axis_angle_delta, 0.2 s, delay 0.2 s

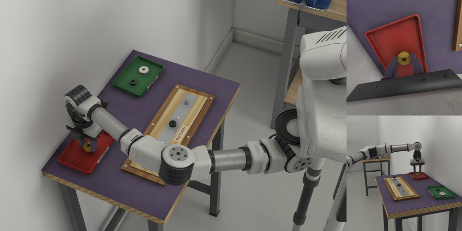R 875 -88 32, 1 -1 -100, -90 45 -1, 34. Base. Camera 492 1043 1496, 6 -65 -75, -100 -6 -3

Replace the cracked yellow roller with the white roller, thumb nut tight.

position: 0.0 0.0 -1.0; gripper: 2.4
